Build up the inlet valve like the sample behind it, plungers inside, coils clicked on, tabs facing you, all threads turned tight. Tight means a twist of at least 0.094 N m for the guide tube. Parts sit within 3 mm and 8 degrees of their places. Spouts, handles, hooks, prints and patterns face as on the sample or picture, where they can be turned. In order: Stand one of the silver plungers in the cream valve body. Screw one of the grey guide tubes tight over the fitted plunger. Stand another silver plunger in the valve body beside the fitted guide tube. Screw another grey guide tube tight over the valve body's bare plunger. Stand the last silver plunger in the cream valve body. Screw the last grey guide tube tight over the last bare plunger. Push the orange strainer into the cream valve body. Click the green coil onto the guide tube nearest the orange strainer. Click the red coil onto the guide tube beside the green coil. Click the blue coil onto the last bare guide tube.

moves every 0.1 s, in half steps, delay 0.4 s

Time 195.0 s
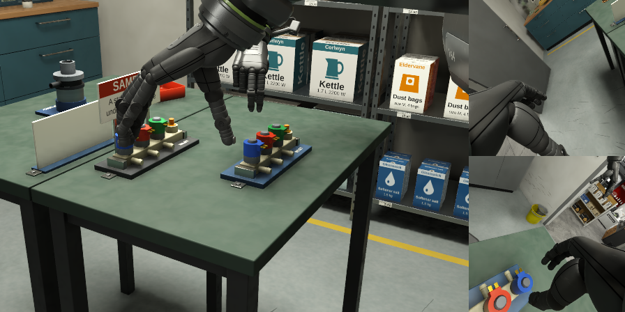C522 R514574504499600500488500401043t512512605i520567605m505568605r492534555l482532550e571513573 L488549379500600500600500492081t513510603i518411604m503410605r489410602l476412586e571506330

hold
hold
hold
hold
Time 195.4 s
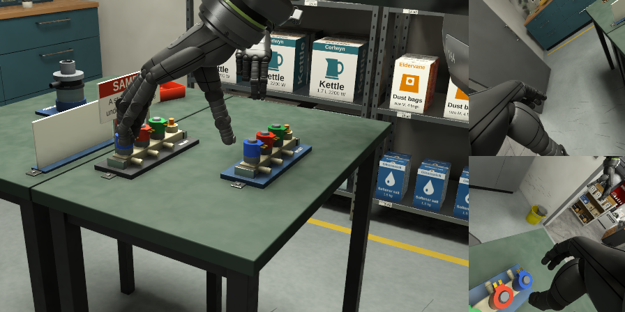C522 R515571506500600500488500401043t512512605i520567605m505568605r492534555l482532550e573513573 L488549379500600500600500492081t513510603i518411604m503410605r489410602l476412586e571506330

hold
hold
hold
hold
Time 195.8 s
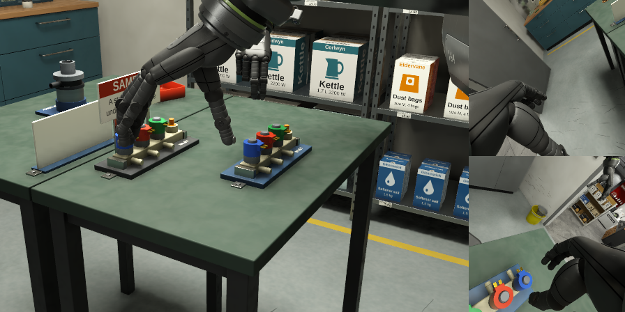C522 R515571506500600500488500401043t512512605i520567605m505568605r492534555l482532550e573513573 L488549379500600500600500492081t513510603i518411604m503410605r489410602l476412586e571506330

hold
hold
hold
hold
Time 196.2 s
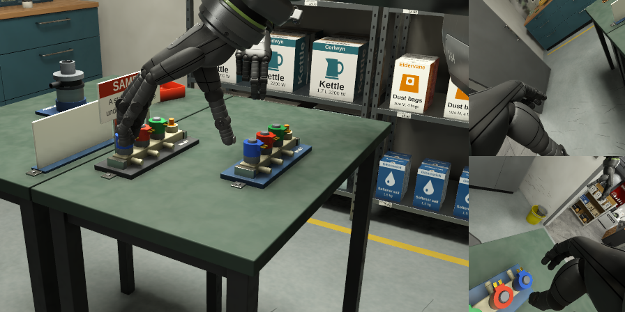C522 R515571506500600500488500401043t512512605i520567605m505568605r492534555l482532550e573513573 L488549379500600500600500492081t513510603i518411604m503410605r489410602l476412586e571506330

done
